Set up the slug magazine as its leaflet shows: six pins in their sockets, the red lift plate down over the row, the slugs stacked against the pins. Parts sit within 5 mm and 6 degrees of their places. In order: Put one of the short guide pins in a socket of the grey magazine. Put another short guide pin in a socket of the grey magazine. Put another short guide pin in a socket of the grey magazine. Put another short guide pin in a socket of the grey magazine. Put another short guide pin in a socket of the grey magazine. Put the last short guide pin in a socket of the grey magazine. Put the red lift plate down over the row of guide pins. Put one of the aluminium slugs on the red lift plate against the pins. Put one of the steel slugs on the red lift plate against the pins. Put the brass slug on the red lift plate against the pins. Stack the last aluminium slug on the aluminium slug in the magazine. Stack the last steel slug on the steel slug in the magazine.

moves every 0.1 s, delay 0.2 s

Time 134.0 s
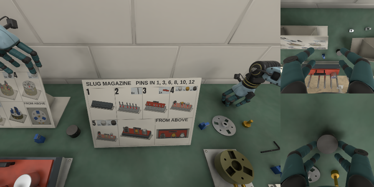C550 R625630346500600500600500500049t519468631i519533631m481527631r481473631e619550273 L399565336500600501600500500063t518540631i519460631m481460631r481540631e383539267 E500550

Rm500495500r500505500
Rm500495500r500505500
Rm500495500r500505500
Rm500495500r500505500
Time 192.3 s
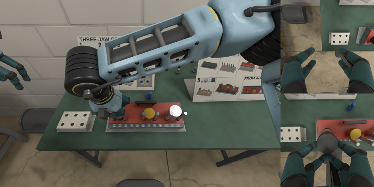C550 R479586306500596527600500500042t519471630i519529631m481504631r481495631e553515294 L399565318500600500600500500061t519539631i519461631m481461631r481539631e377544253 E500550

R502499499
R502507500502499500500
R502517502
R502528505502499501500
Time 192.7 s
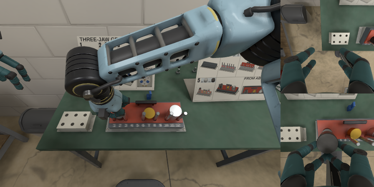C550 R479587306500596527600500500042t519471630i519529631m481504631r481495631e553515294 L399565318500600500600500500061t519539631i519461631m481461631r481539631e377544253 E500550

R502533508
R501534508
R501531506
R501524503501500500500e492509503
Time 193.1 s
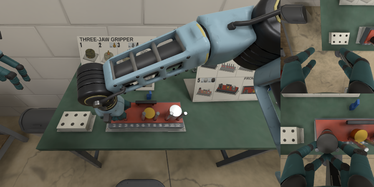C550 R479597309499596528600500501042t519471630i519529631m481504631r481495631e552518296 L399565318500600500600500500061t519539631i519461631m481461631r481539631e377544253 E500550

R501516501e494505502
R501507500e496503501
Re498501500
hold
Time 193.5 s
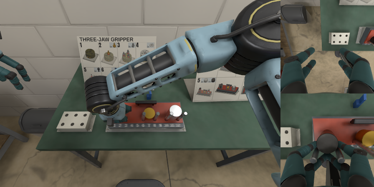C550 R479605310500596528600500501042t519471630i519529631m481504631r481495631e550522298 L399565318500600500600500500061t519539631i519461631m481461631r481539631e377544253 E500550

hold
hold
R502501499500500500500t499527491i501458480m500464472r500536472
Rt500509498i500484496m500486493r500514493
Rt500499500i500501500m500501500r500499500
